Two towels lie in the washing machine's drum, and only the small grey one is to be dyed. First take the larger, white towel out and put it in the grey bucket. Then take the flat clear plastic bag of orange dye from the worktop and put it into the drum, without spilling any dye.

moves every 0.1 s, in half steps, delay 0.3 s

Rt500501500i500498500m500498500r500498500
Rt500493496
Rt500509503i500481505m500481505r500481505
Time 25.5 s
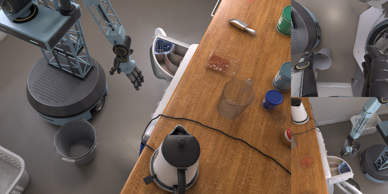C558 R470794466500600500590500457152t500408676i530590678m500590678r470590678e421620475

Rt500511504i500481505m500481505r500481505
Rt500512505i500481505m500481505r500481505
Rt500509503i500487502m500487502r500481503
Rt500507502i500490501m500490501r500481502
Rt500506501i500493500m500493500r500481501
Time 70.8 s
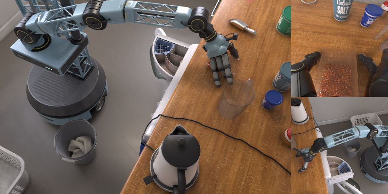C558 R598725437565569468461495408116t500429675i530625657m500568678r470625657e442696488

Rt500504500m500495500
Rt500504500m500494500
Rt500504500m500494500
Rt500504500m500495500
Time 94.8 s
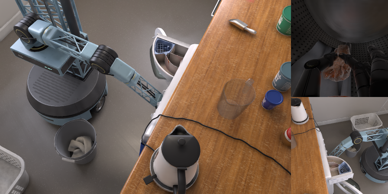C558 R583859415580553473468500405001t500482676i530594677m500506680r470593677e445746461

hold
Ri500501499
hold
hold
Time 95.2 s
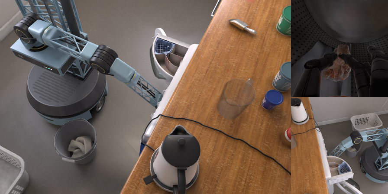C558 R583859415580553473468500405001t500482676i530594677m500506679r470594676e445746461

hold
hold
hold
hold
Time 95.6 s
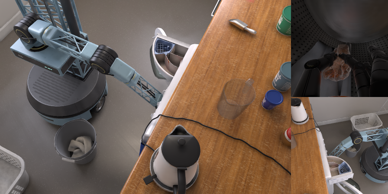C558 R583859415580553473468500405001t500482676i530594676m500506680r470594676e445746461

hold
hold
R500498500t500510496i500504498m500481489r500504498
Rt500496499i500514493m500503496r500516492
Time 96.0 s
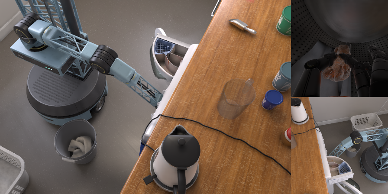C558 R583859415580553473468500405001t500482676i530595676m500506680r470594676e445746461

Rt500482500i500522487m500525499r500521488
Rt500477500i500520487m500531499r500521486
Rt500480500i500515489m500528500r500515488
Rt500490500i500510492m500514500r500510492
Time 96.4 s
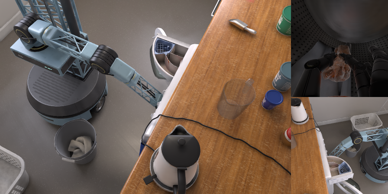C558 R583859415580553473468500405004t500481675i530604672m500508678r470604672e445746461

Rm500505500
R499496501m500501500
R489482502497502494500r500501499
R479464504496504487500e501458507
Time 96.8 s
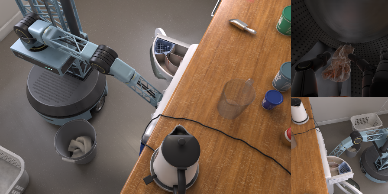C558 R583859415580553473468500405055t500460676i530623658m500538678r470623658e445746461

R469450507494506481500e496442507
R461448511492506480500e494444503
R449452515492508480500e489442500
R434458523491508478500e490448501
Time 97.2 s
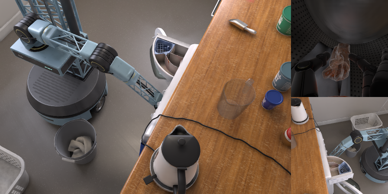C558 R580854416583547470466500406056t500460676i530624657m500539678r470624657e444738461

R414466534491508478500e490448504
R395474543492508480500e490452504
R387476549495506486500e486446502
R384478551497504491500e483444502
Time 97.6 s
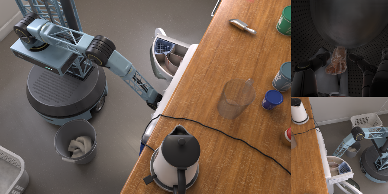C558 R568844420587533463461499408056t500460676i530624657m500539678r470625657e442726462

R382474550500504497500e479436504
R382476550501502501500e477436505
R385474547501500504500e473438501
R385474544503500506500e472438502
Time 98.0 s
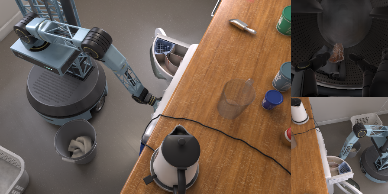C558 R545839430588524459458500409056t500460676i530624657m500539678r470625656e438713463

R393474540503500506500e472442502
R401474538504500507500e472444505
R415480533504500507500e476454506
R427480527503500506500
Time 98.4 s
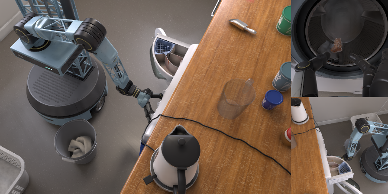C558 R521833440587528459457500410056t500460676i530624657m500539678r470625656e433700463

R440486521501500504500
R453488517
R474494510501500501500
hold
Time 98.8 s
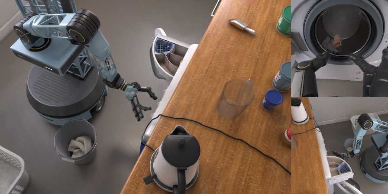C558 R504829446585533459457500410056t500460676i530624657m500539678r470625656e428691464

hold
hold
hold
hold
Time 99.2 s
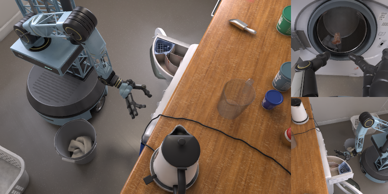C558 R499828448585534459457500410056t500460676i530624657m500539678r470625656e427690464

hold
hold
hold
hold
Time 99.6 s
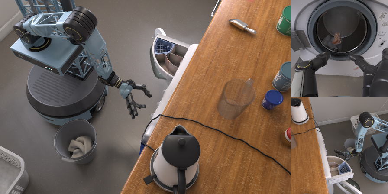C558 R499828448585534459457500410056t500460676i530624657m500539678r470625656e427690464

hold
hold
hold
hold
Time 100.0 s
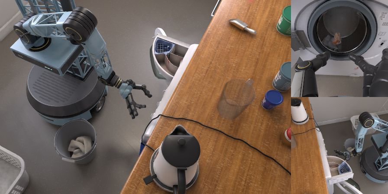C558 R499828448585534459457500410056t500460676i530624657m500539678r470625656e427690464

hold
hold
hold
hold
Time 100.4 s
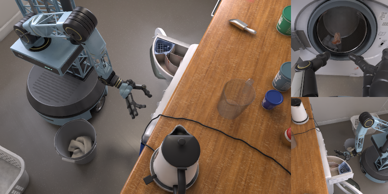C558 R499828448585534459457500410056t500460676i530624657m500539678r470625656e427690464

hold
hold
hold
hold
